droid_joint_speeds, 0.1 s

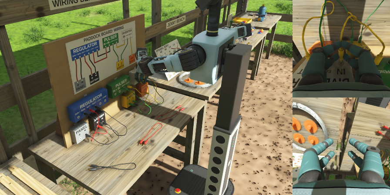R joints 90 110 -109 133 76 -73 -75, 298 -403 237, 7 2 -100, -18 98 1, 36, tips 19 -26 131, 19 26 131, -19 26 131, -19 -26 131. L joints 68 2 -77 57 64 -87 -37, 539 -13 205, 3 0 -100, 0 100 0, 0, tips 19 7 129, 19 -5 129, -19 -12 130, -19 11 130. Torso joints 856. Base. Camera -414 1303 992, 50 -71 -49, -83 -56 -2

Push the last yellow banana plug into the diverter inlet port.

[0.00, -0.01, 0.00, -0.01, 0.00, 0.00, 0.00, 0.68, 0.000, 0.000, 0.000, 0.000, 0.000, 0.000, 0.000, 0.000, 0.000, 0.000, 0.000, 0.000, 0.03, -0.06, 0.02, -0.15, 0.01, 0.02, -0.09, 1.00, 0.000, 0.000, 0.000, 0.000, 0.000, 0.000, 0.000, 0.000, 0.000, 0.000, 0.000, 0.000, 0.000, 0.000, 0.000, 0.00]
